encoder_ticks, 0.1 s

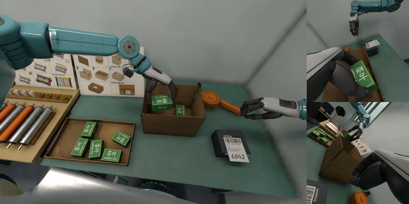R joints 24 44 -2 91 102 -82 -65, 463 -287 207, 13 40 -91, 27 87 42, 6, tips 15 37 124, 21 57 126, 4 58 125. L joints 102 35 -109 97 127 -44 -21, 437 49 243, -33 -11 -94, -34 94 1, 74, tips 15 -3 125, 21 -92 126, 4 -93 125. Torso joints 334. Base. Head 12 52. Camera 133 16 623, 60 13 -79, 21 -98 0
2321,2550,2029,3086,3206,1115,1308,6,15,37,124,21,57,126,4,58,125,3214,2449,811,3147,3489,1548,1807,74,15,-3,125,21,-92,126,4,-93,125,334,0,0,2048,2185,2640

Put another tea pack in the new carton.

2319,2548,2029,3083,3206,1115,1305,6,15,36,124,21,58,125,4,58,125,3166,2301,851,2972,3538,1483,1707,60,15,-20,125,21,-81,126,4,-88,125,336,0,0,2048,2183,2639
